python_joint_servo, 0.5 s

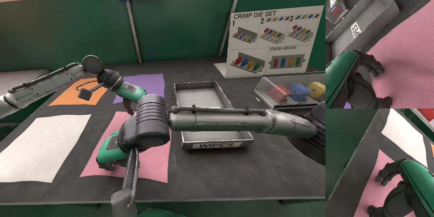R joints 95 12 -81 120 75 -65 11, 295 167 15, 0 0 -100, -10 99 0, 48, tips 15 15 124, 24 78 125, 6 78 125, -10 40 66, -22 39 60. L joints 88 69 -67 111 111 -70 -46, 487 186 15, 0 0 -100, -11 99 0, 48, tips 15 -15 125, 24 -78 125, 6 -78 125, -10 -40 66, -21 -39 59. Torso joints 112. Base. Head 12 28. Camera 224 19 340, 68 18 -71, 20 -98 -7
right.servo_j([1.662, 0.212, -1.421, 2.097, 1.309, -1.128, 0.195])
right.gripper.move(0.048)
right.move_thumb(0.015, 0.015, 0.124)
right.move_index(0.024, 0.078, 0.125)
right.move_middle(0.006, 0.078, 0.125)
right.move_ring(-0.010, 0.040, 0.066)
right.move_little(-0.022, 0.039, 0.060)
left.servo_j([1.530, 1.198, -1.162, 1.944, 1.930, -1.218, -0.807])
left.gripper.move(0.048)
left.move_thumb(0.015, -0.015, 0.125)
left.move_index(0.024, -0.078, 0.125)
left.move_middle(0.006, -0.078, 0.125)
left.move_ring(-0.010, -0.040, 0.066)
left.move_little(-0.021, -0.039, 0.059)
torso.move(0.112)
base.move(0.000, 0.000, 0.000)
head.move(0.210, 0.488)

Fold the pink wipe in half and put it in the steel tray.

right.servo_j([1.660, 0.212, -1.426, 2.095, 1.307, -1.127, 0.192])
right.gripper.move(0.028)
right.move_thumb(0.015, 0.020, 0.124)
right.move_index(0.024, 0.070, 0.126)
right.move_middle(0.006, 0.070, 0.125)
right.move_little(-0.021, 0.039, 0.060)
left.servo_j([1.528, 1.196, -1.167, 1.942, 1.925, -1.219, -0.809])
left.gripper.move(0.029)
left.move_thumb(0.015, -0.021, 0.125)
left.move_index(0.024, -0.076, 0.126)
left.move_middle(0.006, -0.070, 0.126)
